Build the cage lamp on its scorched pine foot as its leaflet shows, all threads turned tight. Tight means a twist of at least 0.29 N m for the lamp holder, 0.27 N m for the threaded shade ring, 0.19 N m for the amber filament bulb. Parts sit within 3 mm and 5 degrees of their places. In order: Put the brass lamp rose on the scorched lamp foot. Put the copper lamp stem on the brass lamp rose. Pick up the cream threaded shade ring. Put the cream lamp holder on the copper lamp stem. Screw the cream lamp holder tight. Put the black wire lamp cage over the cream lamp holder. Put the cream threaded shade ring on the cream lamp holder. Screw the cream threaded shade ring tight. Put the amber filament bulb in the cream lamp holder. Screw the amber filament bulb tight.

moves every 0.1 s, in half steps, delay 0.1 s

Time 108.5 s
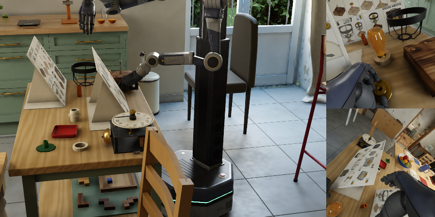C521 R415603800500600500504500400096t515488623i521606624m504606625r487607622l472604602e432586891 L458686806489593536595500531019t517478607i517431608m506456574r490460566l478461560e567638783

Lt500498500i501505500
Lt500497500i500505500
Lt500496500i499500500
Lt500499499i500502499
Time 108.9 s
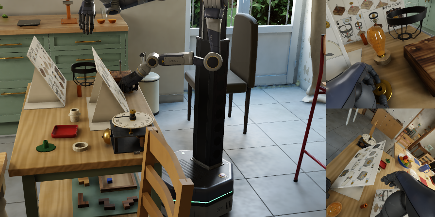C521 R415603800500600500504500400096t515488623i521606624m504606625r487607622l472604602e432586891 L458686807489593536595500531015t517475607i517433608m506456574r490460566l478461560e567638783

Lt500496498i501506497m500500498r500500498l501500498
Lt500492497i502510496m500500497r500500497
Lm500500497l501500497
L502496500t500496499i501506498m500500497r500500497
L502478500500502500500t500498499i501505498m500500497r500500497l501500497
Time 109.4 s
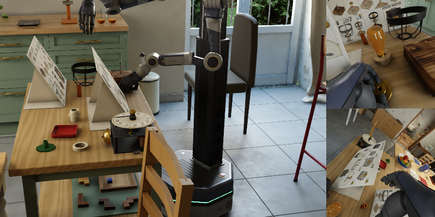C521 R415603800500600500504500400096t515488623i521606624m504606625r487607622l472604602e432586891 L458686807489593536595500531014t517474606i518434608m506456571r490460563l479461557e567638783

L500454502500506500500m500500497r500500497
L497428506500512500500m500500497r500500497l500500498e482490463
L496410512500518500500t499497498m500500497r500499497l500500498e469484444
L490404521500524500500t500496498i501507497m500500497l500500498e451476431
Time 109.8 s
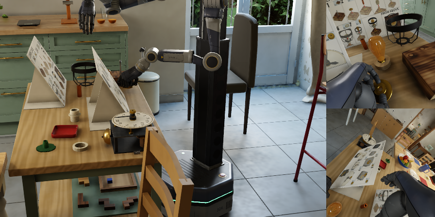C521 R415602800500600500504500400096t515488623i521606624m504606625r487607622l472604602e432586891 L457675808491593536597500524014t518474607i518434608m506456567r490460560l479461554e563636776

L485404532500528500500t500495498i501508497m500500497r500499498l500499498e433468428
L478410545500532500500t500494497i501509496e418460434
L473418554502532500500t499493497i501510496m500499498r500499498l500499499e407452448
L468430568502530500500t500492497i502511495l500499499e402450468
